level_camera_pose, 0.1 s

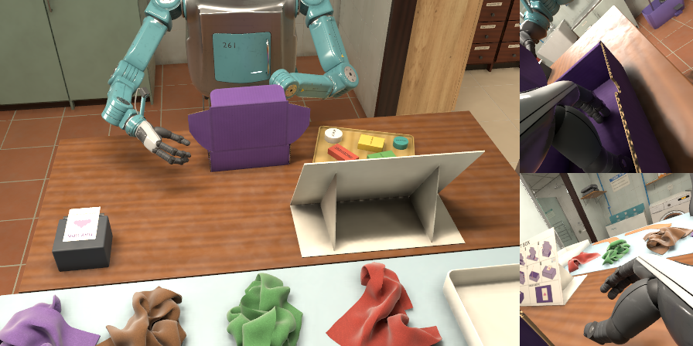R -205 897 1198, 90 42 7, 9 -3 -100, 49, tips 15 15 125, 21 79 126, 4 79 126. L -33 1009 1376, 0 100 -1, 92 0 38, 65, tips 15 -6 124, 21 -87 125, 4 -85 125. Base. Camera 1866, 0 63 77, 100 0 0
R449724550590542507509497400049t500500500i500500500m500500500 L492752594500600499592500538065t500500500i500500500m500500500 B500500500

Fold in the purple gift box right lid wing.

R455724556590542507509497400049 L492756594500600500592500538063t500498500i500502500m500499500
